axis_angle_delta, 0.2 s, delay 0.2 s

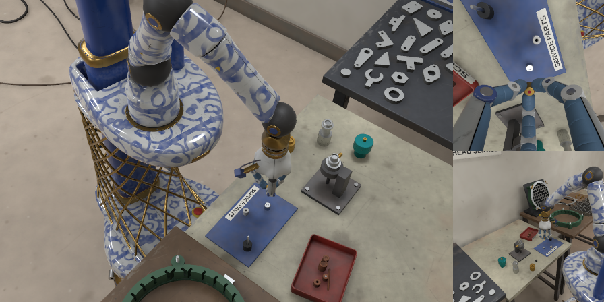R 448 90 113, 0 1 -100, -78 62 1, 9, tips 0 -11 146, 11 7 146, -11 7 146. Base. Camera 983 -475 1213, -49 39 -78, 60 80 2

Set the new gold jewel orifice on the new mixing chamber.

position: 1.8 8.8 3.5; rotation: 0.12 0.37 0.92 1.0; gripper: 0.0; thumb: 0.0 1.0 -0.5; index: -1.3 -0.7 -0.7; middle: 1.2 -0.7 -0.7
base: 0.0 0.0 0.0
